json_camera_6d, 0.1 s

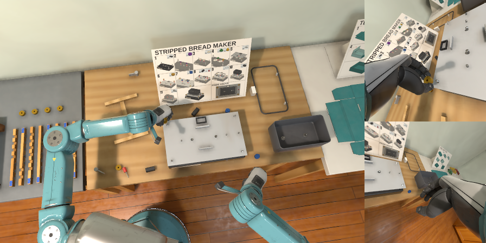R 232 206 913, 0 32 95, 69 -68 23, 26, tips 15 26 125, 24 67 126, 7 67 126. L -76 -4 1118, 0 32 95, -62 75 -25, 18, tips 15 -31 124, 24 -63 125, 7 -64 126. Base. Camera 1195, 0 -32 -95
{"right": {"position": [0.232, 0.206, 0.913], "rotation": [-0.721, -0.656, 0.225, 0.693, -0.684, 0.228], "gripper": 0.026, "thumb": [0.015, 0.026, 0.125], "index": [0.024, 0.067, 0.126], "middle": [0.007, 0.067, 0.126]}, "left": {"position": [-0.076, -0.004, 1.118], "rotation": [0.788, 0.584, -0.196, -0.616, 0.747, -0.251], "gripper": 0.018, "thumb": [0.015, -0.031, 0.124], "index": [0.024, -0.063, 0.125], "middle": [0.007, -0.064, 0.126]}, "base": [0.000, 0.000, 0.000]}

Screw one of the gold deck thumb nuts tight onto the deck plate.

{"right": {"position": [0.231, 0.206, 0.913], "rotation": [-0.721, -0.656, 0.225, 0.693, -0.684, 0.228], "gripper": 0.026, "thumb": [0.015, 0.027, 0.125], "index": [0.024, 0.067, 0.126], "middle": [0.006, 0.067, 0.126]}, "left": {"position": [-0.065, 0.000, 1.119], "rotation": [0.790, 0.581, -0.196, -0.613, 0.750, -0.250], "gripper": 0.003, "thumb": [0.016, -0.042, 0.122], "index": [0.023, -0.057, 0.124], "middle": [0.006, -0.058, 0.123]}, "base": [0.000, 0.000, 0.000]}
